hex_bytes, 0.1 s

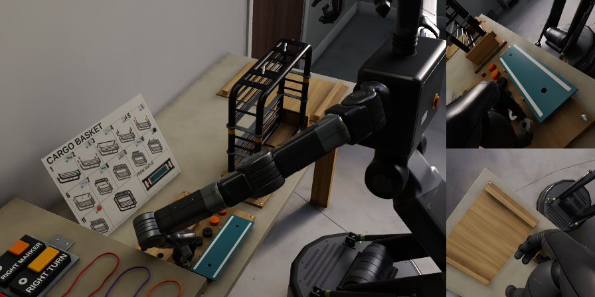R 348 788 1873, -70 61 37, 54 79 -29, 41, tips 15 19 124, 24 75 125, 6 75 125, -10 40 66, -21 39 60. L -101 1154 1016, 1 100 0, -61 1 -79, 8, tips 15 -29 124, 16 -60 126, 6 -44 68, -10 -40 59, -21 -39 54. Base. Camera 1180, 0 60 80, 100 0 0

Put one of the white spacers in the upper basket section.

8008008008008008008F58008008008008008008008008008008008008008008008017EC704800800800FFF800800800800800800800800800800800800800800800800800800
